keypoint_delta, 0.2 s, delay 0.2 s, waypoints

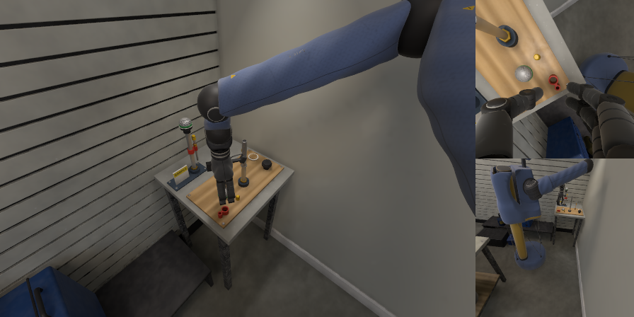R -52 557 460, 1 100 -1, 24 -2 -97, 42, tips 0 -33 176, 15 31 178, -15 31 178. Base. Head 11 40. Camera 1462, 0 65 76, 100 0 0

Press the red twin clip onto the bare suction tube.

R493535501476501479529500521t500500500i500501500m500501500 B500500500
